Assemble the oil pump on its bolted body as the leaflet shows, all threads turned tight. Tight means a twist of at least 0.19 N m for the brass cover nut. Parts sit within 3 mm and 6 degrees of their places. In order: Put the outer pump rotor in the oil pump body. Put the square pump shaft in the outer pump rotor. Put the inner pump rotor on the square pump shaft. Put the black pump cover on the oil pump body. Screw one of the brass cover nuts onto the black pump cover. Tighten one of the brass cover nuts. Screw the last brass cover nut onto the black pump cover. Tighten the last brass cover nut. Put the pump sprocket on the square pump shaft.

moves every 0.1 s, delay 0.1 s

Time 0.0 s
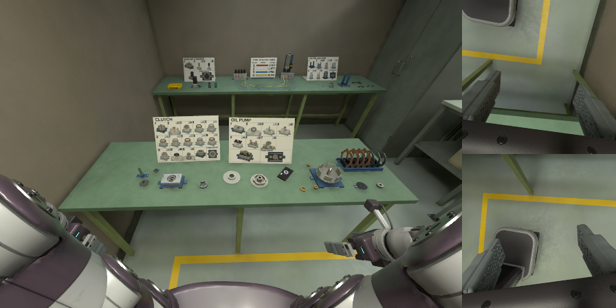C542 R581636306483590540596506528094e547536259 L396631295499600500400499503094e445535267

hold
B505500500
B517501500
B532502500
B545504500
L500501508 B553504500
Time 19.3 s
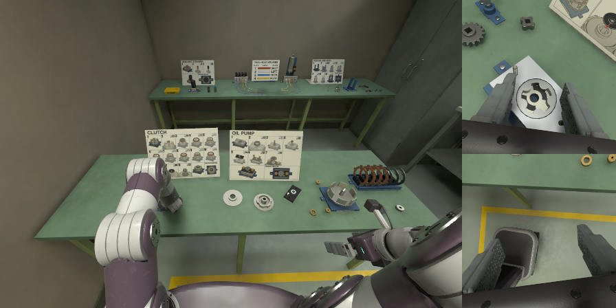C542 R581636305483590540596506528094e547536259 L410691383451567556575500566058e442586329

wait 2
L500491499
L499483499500501499497
L493476501497504497500
L485474503494508496500
L476478504492511494496
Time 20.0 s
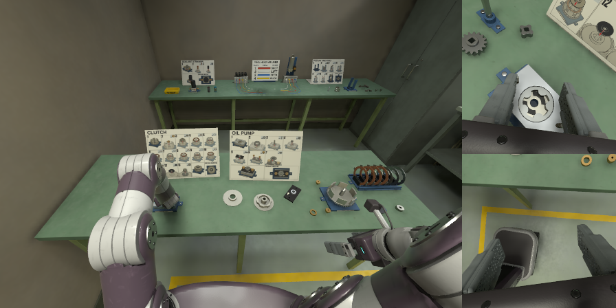C542 R581636305483590540596506528094e547536259 L408683383455570556578500563055e441581327

L470485504491512493492
L473491504493510495500
L480495503497507498500
Re500499500 L485496502499506499500e493512482
Re500498500 L486496502499506499500e499522472
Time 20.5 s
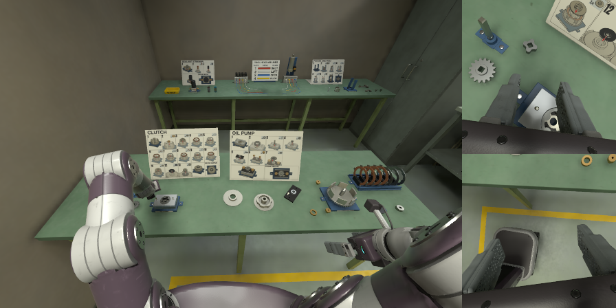C542 R581636305483590540596506528094e548536259 L396678385470579554588500548047e429574320

Re501498500 L486496500499505499500e502528470
Re501498501 L485496500499505499495e501529474
Re501498501 L476496503501508500500e495535477
Re501499502 L464495506503512502500e486540481
Re499502499 L458495508506515502500e478539488
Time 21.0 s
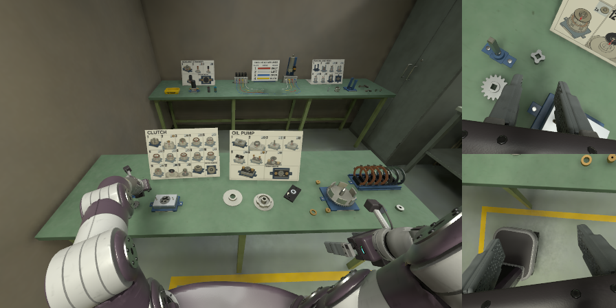C542 R581636305483590540596506529094e548535259 L385677387478580556593500537042e427589307

Re498501499 L455496509508516502500e471534495
Re499500500 L455500510509516502500e466530503
Re501498500 L458505509508515502497e463528508
L470512505505512501500e469523508
L484515502502507501500e480516506
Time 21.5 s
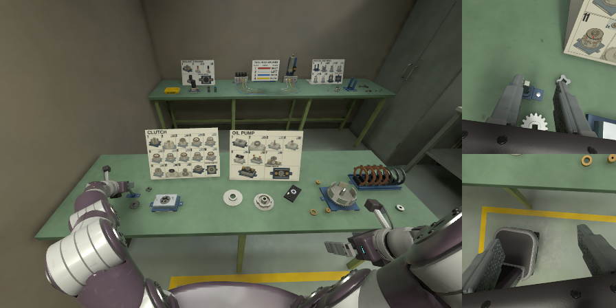C542 R581636305483590540596506529094e548535259 L363677391494572569600500509039e412605306

L495511500501503501500e491509504
L500504500
L501500499
L501499499500500500500
hold
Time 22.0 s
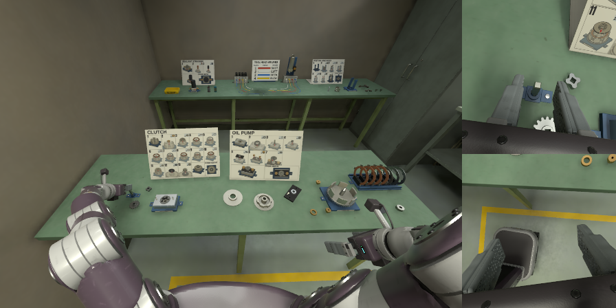C542 R581635305483590540596506528094e548535259 L360681392497571570600500504039e407610308

L500500500500500500485
L500502502
L500506506500501500497
L501511506e495509507
L501516503e495508506
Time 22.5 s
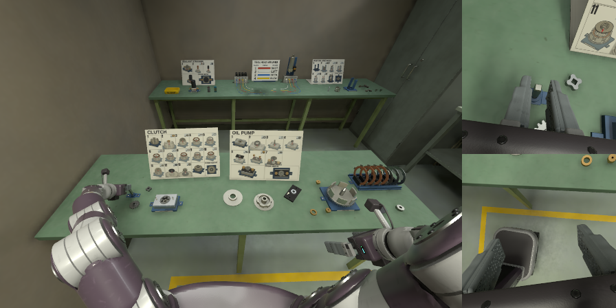C542 R581635305483590540596506528094e548535259 L360683394498571570600500503023e406611309

L501517499e496509503
L500516498e498510501
L500510499
L501504499
hold
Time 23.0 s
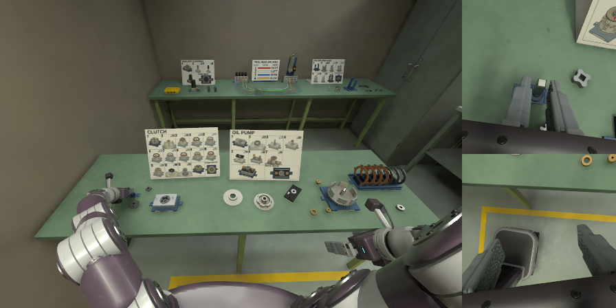C542 R581635305483590540596506528094e548535259 L360691394498571570600500503023e404616311

hold
L500499499500500500485
L500499499
hold
L501498499501500500497
hold
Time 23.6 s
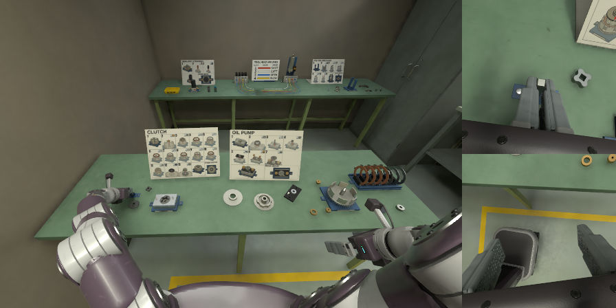C542 R581635305483590540596506528094e548535259 L360691394498571570600500503009e404616311

L501495499
L501491499
L501484499
L501478499
L501477500
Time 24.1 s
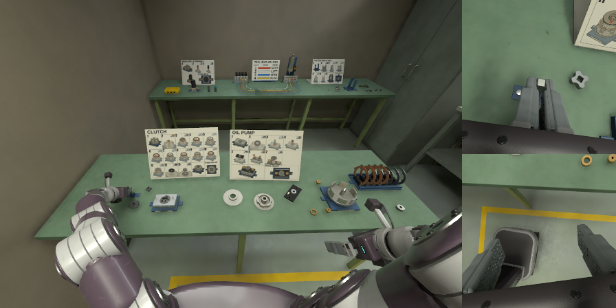C542 R581635305483590540596506528094e548535259 L360688394498571571600500503009e405613310

L501482500
L501488499
L500494499
hold
hold
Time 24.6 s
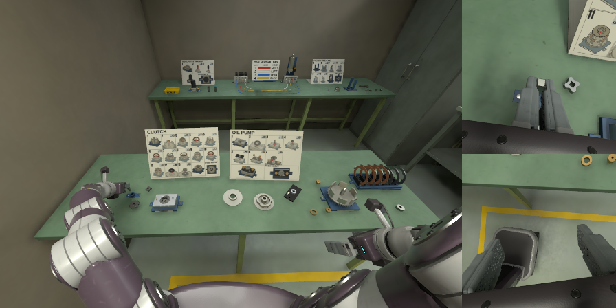C542 R581635305483590540596506528094e547535259 L360680394498571571600500503009e405608310

L502498499
L508497497
L515494495
L526491492
L535489490499501500500
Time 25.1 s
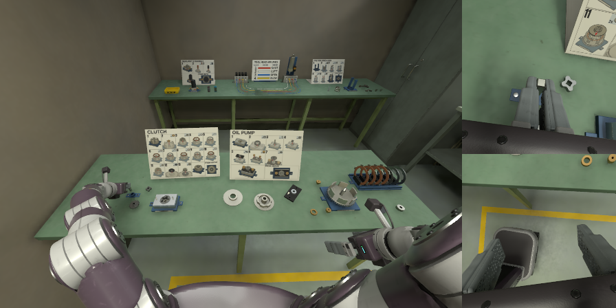C542 R581635305483590540596506528094e548535259 L363680393498571571600500503009e407605309

L543488488
L547487487
L549487487
L550487487
Re500499500 L550489486e529477486
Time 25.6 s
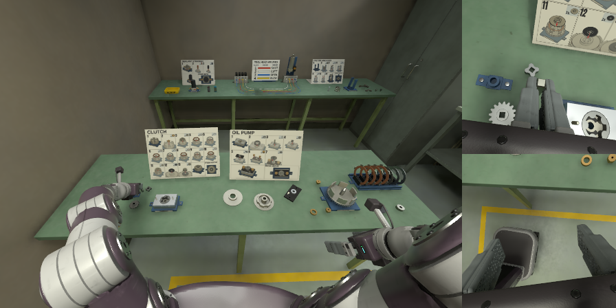C542 R581635305483590540596506528094e547535259 L384673388498571571600500503009e421593302

L549492486e526477487
Re501499500 L545499488499500499500e522483491
L538506490e517492494
L524514493e509501499
L511517496499501500500
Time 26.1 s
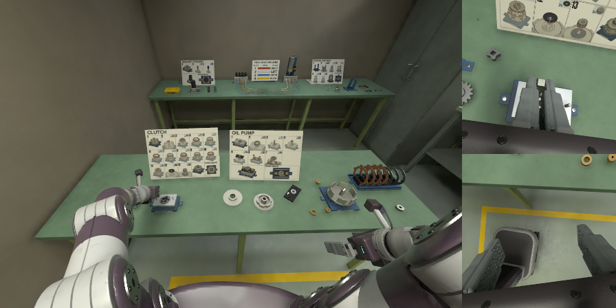C542 R581636305483590540596506528094e547535259 L408672382498571570600500503009e434585296

L503518498
L501514499e497509504
L500508499e497504504
hold
hold
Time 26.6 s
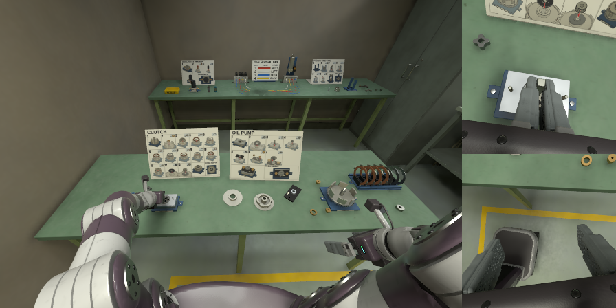C542 R581635305483590540596506528094e548535259 L411680381498572570600500502009e434589297

hold
L501502500
L501506500501500500500
L500508500
L500507499
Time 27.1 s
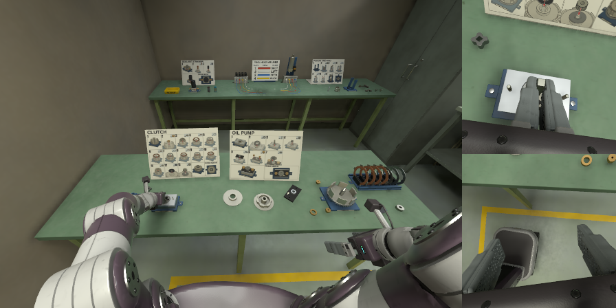C542 R581636305483590540596506528094e548535259 L411682381498571570600500502009e434590298

L500505499
L500501499
hold
hold
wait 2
L501500500e499499502
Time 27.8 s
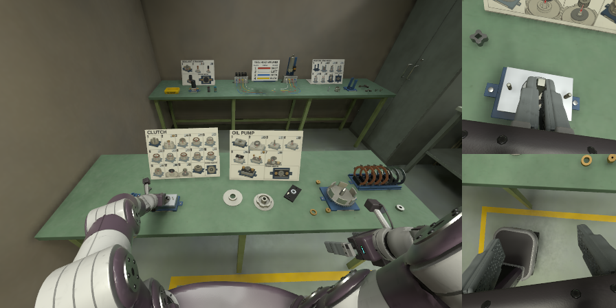C542 R581636305483590540596506528094e548535259 L411683381498571571600500502009e434592298

L501501500e498499503
L501502499e498500503
Re498503499 L500504499e498501504
L500505499e498503504
L500508499e498504505
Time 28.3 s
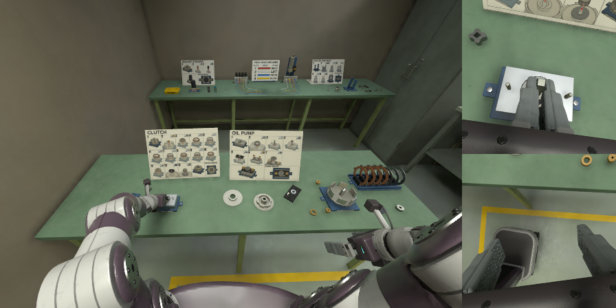C542 R581635305483590540596506528094e548535259 L411685381498571571600500503009e433592300

L500507499
L500507499
L501505499
hold
hold
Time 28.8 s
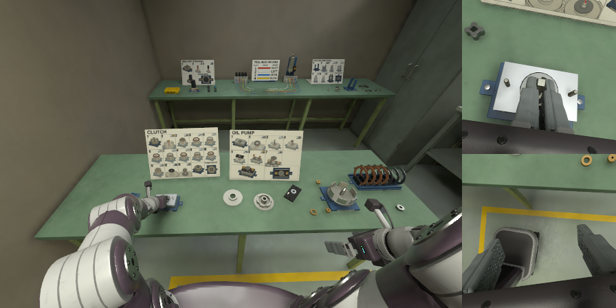C542 R581635305483590540596506528094e547535259 L411688381498571571600500502009e432594301

hold
L500499499500500500511
hold
hold
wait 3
Re500499500 L500493499e498491503
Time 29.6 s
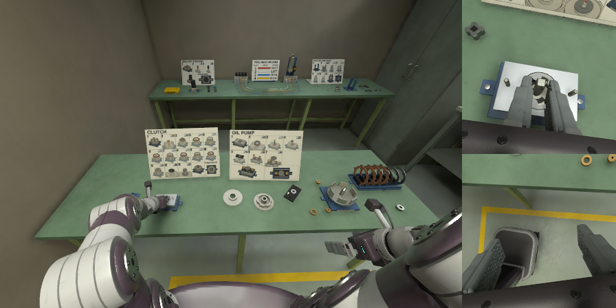C542 R581635305483590540596506528094e547535259 L411688381498571571600500503020e432594301

Re500499499 L499484499500500500506e498482503
Re500500501 L495473499500498500500e499476499
L488469500500496500508
L474481506500493500500
L461497515500492500509
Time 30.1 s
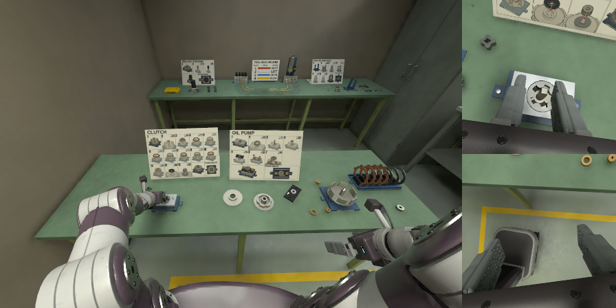C542 R581635305483590540596506528094e547535259 L407678381495571571600500507034e432586301

L458505525500491500500
L460505533500491500507
L464504537500491500500
L467505537500490500500
L471511532501491501500
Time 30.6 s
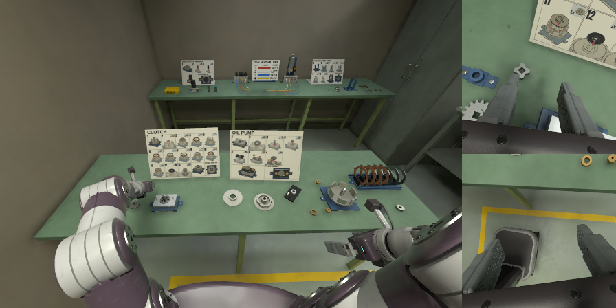C542 R581635305483590540596506528094e548535259 L387681396485571568598499522050e422590313

L476516526501492501500
L485517515501494501500
L494515506501496501500
L499508501
hold
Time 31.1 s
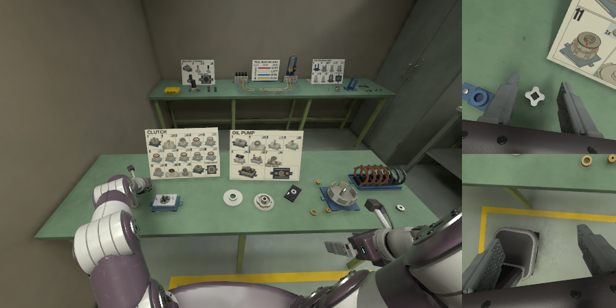C542 R581635305483590540596506528094e548535259 L378689405478571567595500532050e418602322

hold
L500499499
L500500499500500500497
L500504500
L500509502500500500496
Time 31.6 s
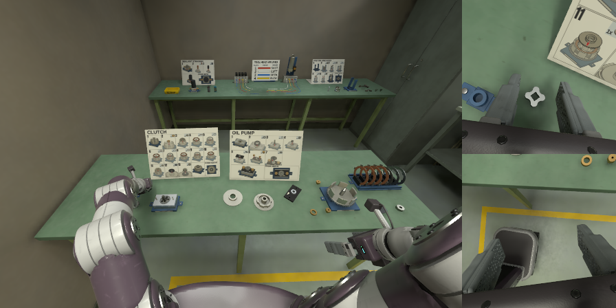C542 R581635305483590540596506528094e548535259 L378690406477571567595500532047e418603322

L499514503
L499517503
L499516501
L500511500
L500505499
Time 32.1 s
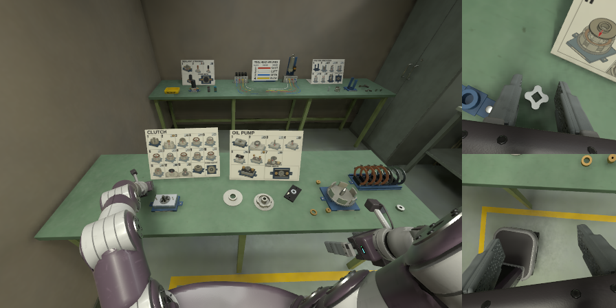C542 R581635305483590540596506528094e548535259 L377698407477571567595500532043e418611324

L501502499
hold
L500499499500501500500
hold
L500499499500500500482
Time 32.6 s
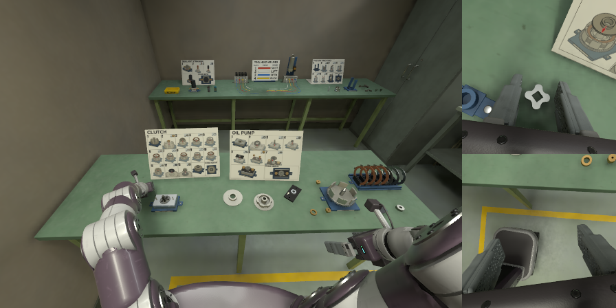C542 R581635305483590540596506528094e548535259 L377699407478571567595500532043e417613324

L501499499
hold
hold
L500496499500500500492
L500491499
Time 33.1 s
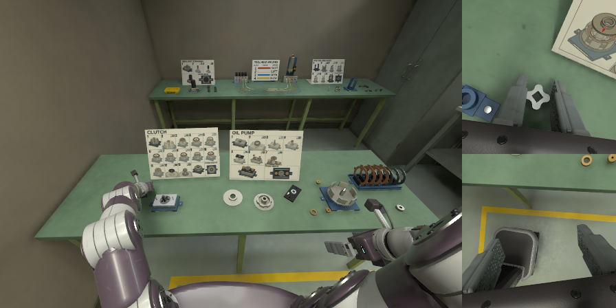C542 R581635305483590540596506528094e548535259 L377699407478571567595500532032e417613324

L501485499
L501479499
L501479499
L500482499
L500488499
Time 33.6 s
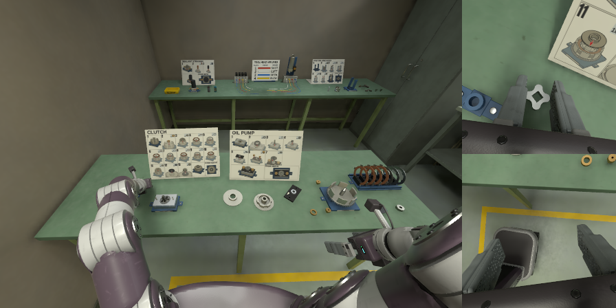C542 R581635305483590540596506528094e548535259 L377691407477571567595500532032e417606324

hold
hold
hold
hold
L504496496496498499500
L509494492492496497500
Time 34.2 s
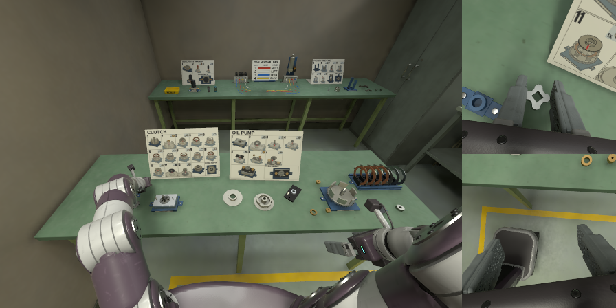C542 R581635305483590540596506528094e548535259 L377689407478571567595500532032e417603324

L517491486490494496500
L522489481490492496500
L521488483493492498500
L517490485497493499500
L514492487501494500500
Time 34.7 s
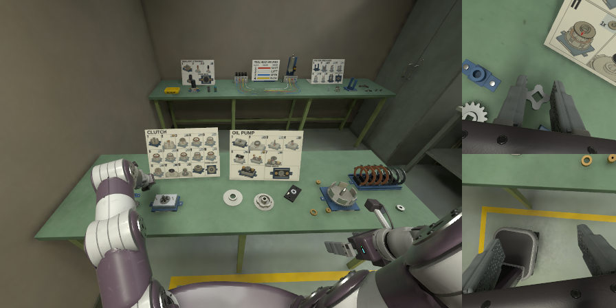C542 R581635305483590540596506528094e548535259 L385685401475581553591500542032e421588328

L513493488502495501500
L513493489502495501500
L512492490502495501500
L515490487503494502500
Re500500500 L524484481505490504500e528498473
